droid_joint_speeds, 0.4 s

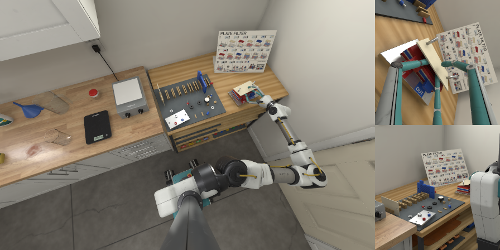R joints 114 121 -117 110 108 -22 23, 478 -669 96, 92 7 -40, 28 -82 50, 37, tips 0 -29 199, 14 11 198, -25 14 200. Torso joints 334. Base. Camera 67 -33 973, 34 -13 -93, -36 -93 -1

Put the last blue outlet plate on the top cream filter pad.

[-0.08, 0.21, 0.19, 0.11, 0.02, -0.20, -0.10, 0.79, 0.000, 0.000, 0.000, 0.000, 0.000, 0.000, 0.000, 0.000, 0.000, 0.000, 0.000, 0.000, 0.000]
